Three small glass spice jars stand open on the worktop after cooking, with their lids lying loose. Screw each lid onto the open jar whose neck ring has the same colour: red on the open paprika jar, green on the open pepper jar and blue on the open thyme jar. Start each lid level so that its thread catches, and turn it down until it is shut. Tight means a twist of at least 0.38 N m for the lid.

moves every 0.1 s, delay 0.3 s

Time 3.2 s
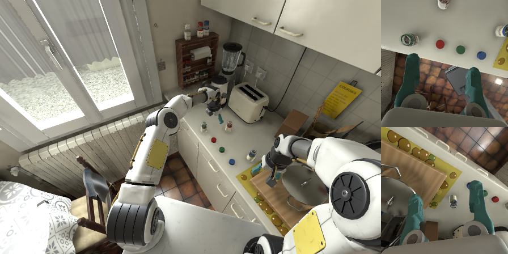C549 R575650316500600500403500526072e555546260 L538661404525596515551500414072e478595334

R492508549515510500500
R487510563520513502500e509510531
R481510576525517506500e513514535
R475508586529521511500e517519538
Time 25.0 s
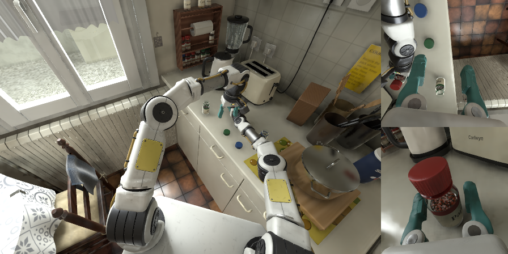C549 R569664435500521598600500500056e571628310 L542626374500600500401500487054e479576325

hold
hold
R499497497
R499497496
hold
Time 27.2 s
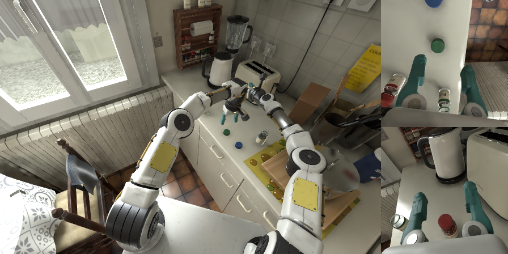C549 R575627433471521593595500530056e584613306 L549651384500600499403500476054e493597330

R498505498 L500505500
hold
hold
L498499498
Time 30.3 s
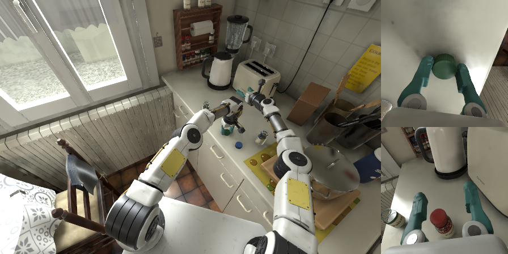C549 R575635434469521593595500531056e582617307 L551672387500600500404500474034e497609330

L499499498
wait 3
L498485498500491500500
R499496497 L498469498500482500500
R498484497 L498453498500470500500
R497472497 L498446498500462500500
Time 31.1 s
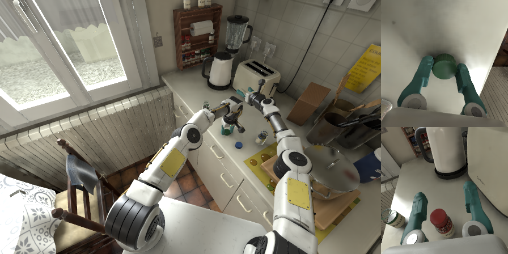C549 R575635434469521593595500531056e582617307 L551672387500600500404500474034e497609330

R493468496 L498442497500458500500
R487474494 L497442497499457500500
R476493490 L491446493499457500500
R465514487 L484452488499456500500
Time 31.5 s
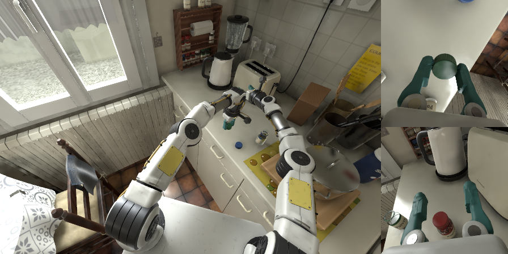C549 R575628434469521593595500531056e584612306 L551654387500600501424501435034e497599328

R459528485 L472461482500456500500
R456531485 L465469478499458500500e455450494
R455532484 L466478479499465500500
R456532484 L474485483499474500500
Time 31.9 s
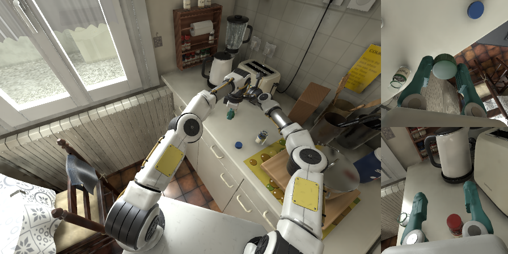C549 R567627431469521593595500531056e587608304 L548635386500600501467501406034e494591327

R457533485e491508506 L485492490499485500500
R458533485e488508508
R459531486e486510509
R463528487e486511508
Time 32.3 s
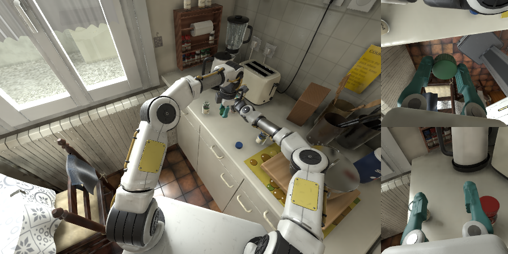C549 R550640425470521593595500531056e589609304 L537626378500600501516501401034e479573324

R469523488e488510506
R477516490e491508504
R488509495e493505503
hold
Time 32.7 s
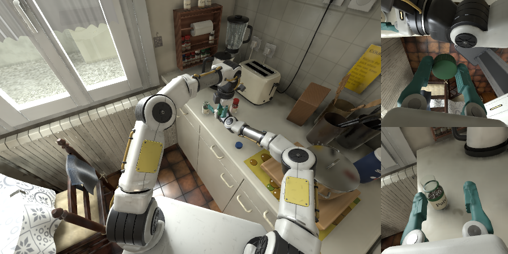C549 R532654419469521593595500531056e583613307 L536625378500600500521500402034e478572323

hold
hold
hold
hold
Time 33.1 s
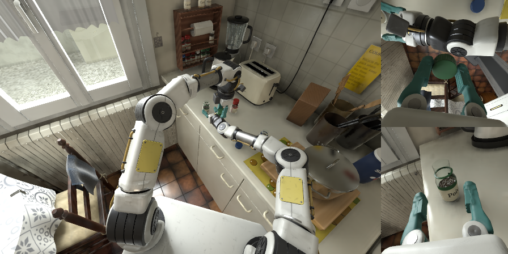C549 R528658418469521593595500531056e581615308 L536626378500600500521500402034e478572323

hold
R500499500 L500499499
hold
L500499499
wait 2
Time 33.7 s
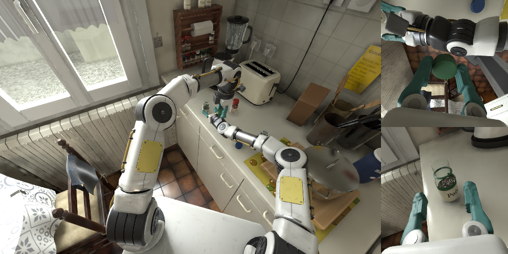C549 R528658418469521593595500531056e581615308 L536626378500600500521500402034e478572323

R497505509
R493511520
R490515527
R489513528501500500500
R490507524
R493504518
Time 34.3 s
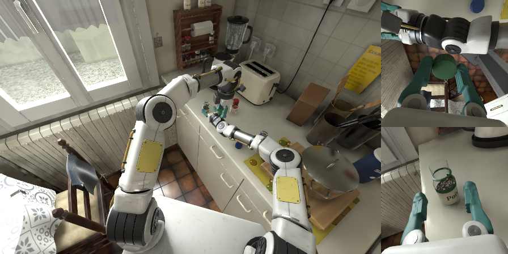C549 R526661424469521593595500532056e573622311 L536625378500600500521500402034e478572323

R498504509499500500500
hold
hold
R500498497501501500460
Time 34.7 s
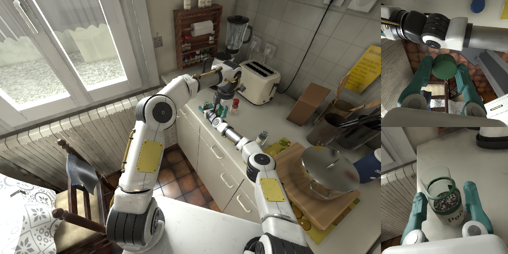C549 R523663434469520593595500532056e557633312 L536626378500600500521500402034e478572323

R500498497501500500460
R500498498500500500460
R500499498500500500460
R499499497500500500490
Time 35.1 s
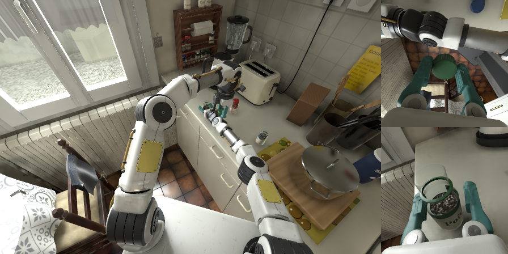C549 R523665434469521593595500531055e557634311 L536625378500600500521500402034e478572323

R499499497500500500490
R500499497500500500490
hold
hold
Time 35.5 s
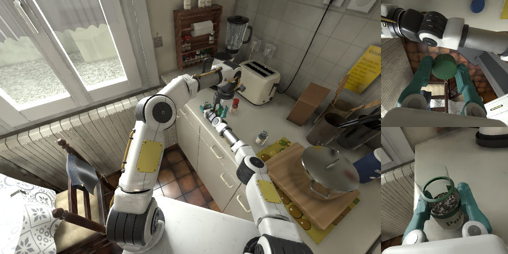C549 R523665434469521593595500532038e556634312 L536625378500600500521500402034e478572323

hold
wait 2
R498486497500500501500
R499477495
R508477485
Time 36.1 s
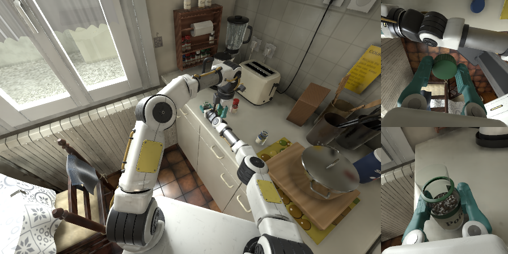C549 R523665434469521593595500532038e557634311 L536625378500600500521500402034e478572323

R516487470500501499500e545454497 L500498498
R523495458499502499500e550458490 L500488498
R524498454499502500500e545469484 L500474498e503502499
R522498454500502500500e541477481 L501461498e510499497
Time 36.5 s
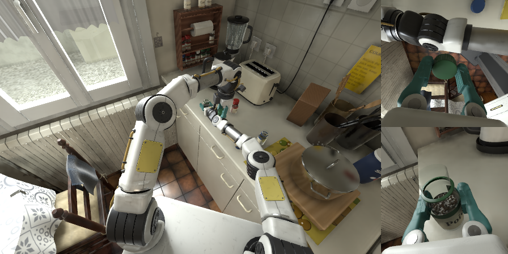C549 R524658430469520593595500531038e570619312 L536626378500600500521500402034e478572323

R521497455e537483479 L501457499
R521498455500501500500e536487476 L505474500
R521497455500501500500e533489475 L511501501
R520497457500502500500 L517528503
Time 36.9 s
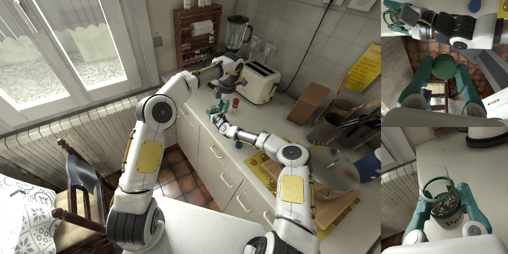C549 R534658413473521594596500528038e587607305 L536614378500600500521500402034e481571321

R519497460501502500500 L519544505
R516497466 L520551505500500500500
R512497473 L519552504
R506497484501500500500 L514544502
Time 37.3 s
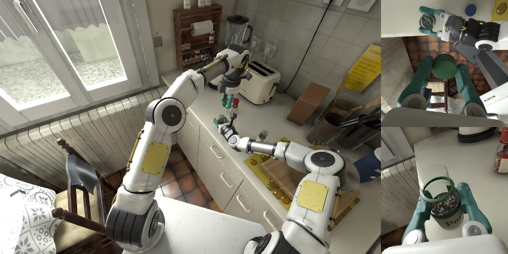C549 R542657395475522594597500525038e599602295 L541616379500600500521500402034e486577324

L507536501
L502521500
L499509499
hold
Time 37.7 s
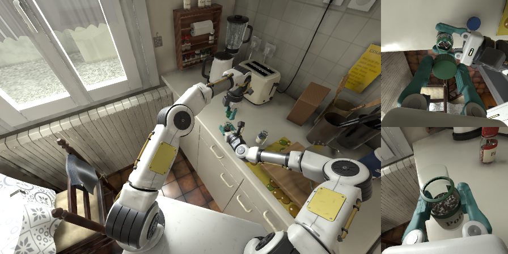C549 R547657386476521595597500524038e603601289 L548636381499600499521500402034e490585327

hold
hold
hold
hold
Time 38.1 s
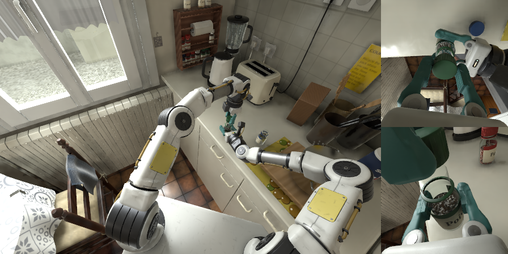C549 R547657386476521595597500524038e603601289 L548640381500600500521500402034e490585327

R498499500 L498499499
hold
R498499499 L498499499
hold
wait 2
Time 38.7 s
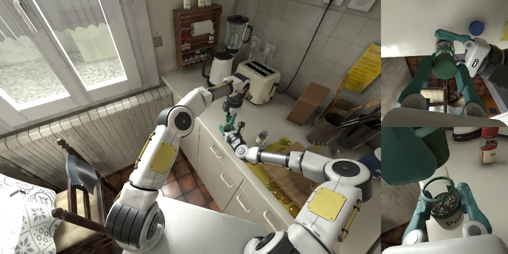C549 R547657386476521595597500525038e603601290 L548640381500600500521500402034e490585327

L498503498
L497506498
L497506498
L498504498
L498504498
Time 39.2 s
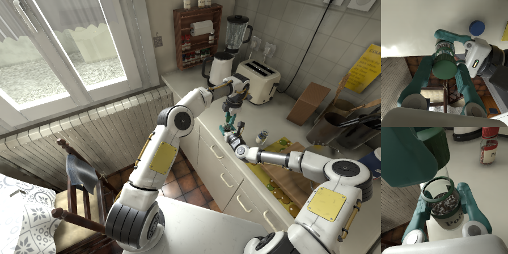C549 R547657386476521595597500525038e603601290 L548641381500600500521500402034e489585327

L499504499
L499502499
hold
hold
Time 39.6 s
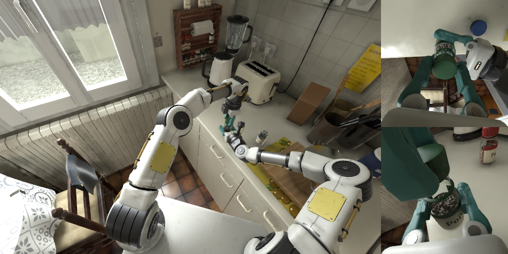C549 R547657386476521595597500525038e603601290 L547643381500600500521500402034e489585328

L499501499
L499504499
L499505499
L499505499500502500500
L498503499500513500500
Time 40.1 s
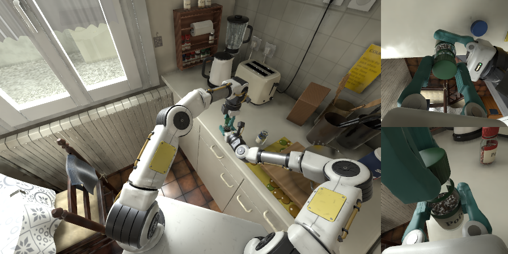C549 R547657386476521595597500525038e603601290 L547644381500600500521500402034e489586328

L498501499501528500500
L498500499501544500500
L499500499501554500500
L499501499500559500500
